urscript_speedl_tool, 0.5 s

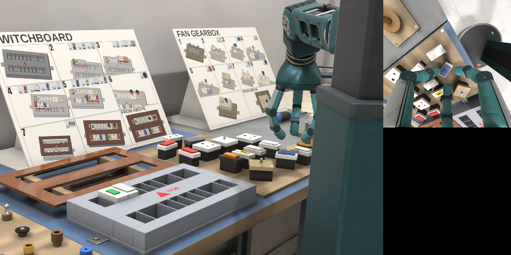R 225 260 1077, 0 100 0, -23 -1 -97, 37, tips 0 -27 152, 23 13 153, -23 14 153. Base. Camera 340, 1 23 97, 100 -4 0

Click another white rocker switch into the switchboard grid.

speedl(in_tool([0.049, -0.061, 0.032, 0.00, 0.00, -0.05]), a=5)
rq_move(191)
set_thumb([0.000, 0.000, 0.000])
set_index([0.000, 0.000, 0.000])
set_middle([0.000, 0.000, 0.000])
set_base([0.000, 0.000, 0.000])
